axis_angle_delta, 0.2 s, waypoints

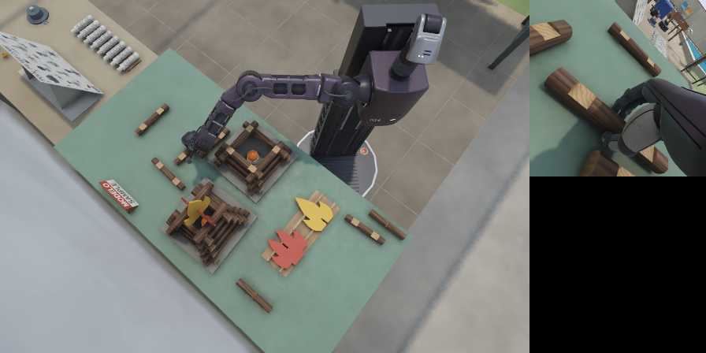R 130 -729 20, 0 0 -100, -69 -73 0, 25, tips 13 22 103, 20 60 105, 5 60 105, -8 34 54, -18 33 49. Base. Camera 661 -442 1225, -31 1 -95, 2 100 0

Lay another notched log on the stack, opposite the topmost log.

position: 0.0 0.1 -0.3; rotation: -0.79 0.48 -0.37 0.1; gripper: 2.7; thumb: -0.1 -0.5 0.1; index: 0.0 0.2 0.0; middle: 0.0 -0.4 0.0; ring: 0.0 0.0 0.1; little: 0.0 0.0 0.1
base: 0.0 0.0 0.0
